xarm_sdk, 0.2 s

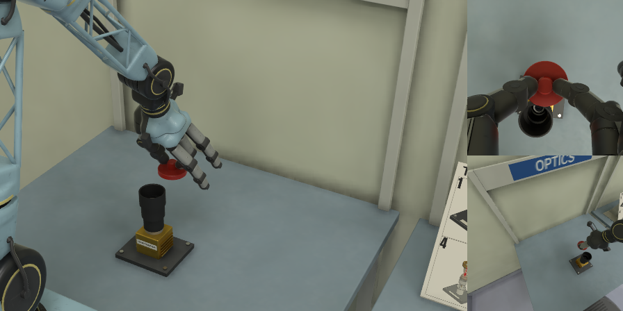R 604 8 225, 37 6 -93, 4 -100 -5, 17, tips 0 -21 175, 30 96 176, 0 19 177, -30 95 176. Base. Camera -512 -730 1063, 75 39 -53, 47 -88 2
arm.set_servo_cartesian([604.1, 8.4, 225.1, -176.9, -22.0, 1.4])
arm.set_gripper_position(93)
arm.move_thumb(0.0, -21.0, 175.2)
arm.move_index(30.3, 95.7, 176.3)
arm.move_middle(0.0, 19.0, 177.5)
arm.move_ring(-30.3, 94.7, 176.1)
base.move(0.0, 0.0, 0.0)

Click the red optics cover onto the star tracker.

arm.set_servo_cartesian([555.6, 16.3, 237.4, -177.0, -21.4, 1.8])
arm.set_gripper_position(11)
arm.move_thumb(0.0, -13.7, 172.7)
arm.move_index(30.3, 96.1, 175.9)
arm.move_middle(0.0, 8.1, 174.0)
arm.move_ring(-30.3, 94.6, 176.2)
